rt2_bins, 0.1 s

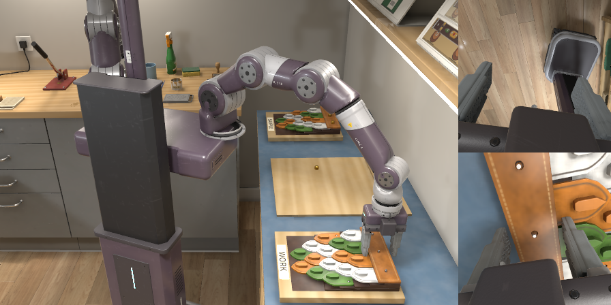R -66 -664 60, 0 1 -100, -36 93 0, 61. L 364 377 263, 0 0 -100, 0 -100 0, 94. Base. Camera -1066 -697 849, 81 35 -47, 39 -92 -3

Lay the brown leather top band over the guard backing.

0 128 128 129 128 128 128 74 128 128 128 128 128 128 0 128 128 128
